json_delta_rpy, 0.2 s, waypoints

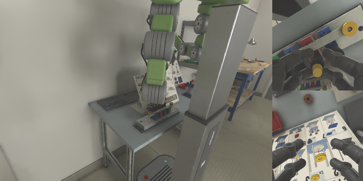R 481 -433 284, 0 0 -100, 35 94 0, 42, tips 19 -29 147, 18 29 147, -18 28 147, -18 -28 147. L 165 75 128, -6 4 -100, 51 86 0, 12, tips 19 14 147, 18 -14 147, -18 -15 147, -18 15 147. Base. Camera -329 687 551, 69 -60 -40, -64 -77 4

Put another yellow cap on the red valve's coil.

{"right": {"position": {"x": 0.1, "y": -0.1, "z": -0.1}, "thumb": {"thumb_x": 0.0, "thumb_y": -0.1, "thumb_z": 0.0}, "index": {"index_x": 0.0, "index_y": -0.5, "index_z": -0.1}, "middle": {"middle_x": 0.0, "middle_y": 0.2, "middle_z": -0.2}, "ring": {"ring_x": 0.0, "ring_y": 0.1, "ring_z": 0.1}}, "left": {"position": {"x": -0.2, "y": -0.3, "z": -7.2}, "thumb": {"thumb_x": 0.0, "thumb_y": 0.1, "thumb_z": 0.0}, "index": {"index_x": 0.0, "index_y": -0.3, "index_z": 0.1}, "middle": {"middle_x": 0.0, "middle_y": 8.0, "middle_z": -2.0}, "ring": {"ring_x": 0.0, "ring_y": -7.6, "ring_z": -2.1}}}
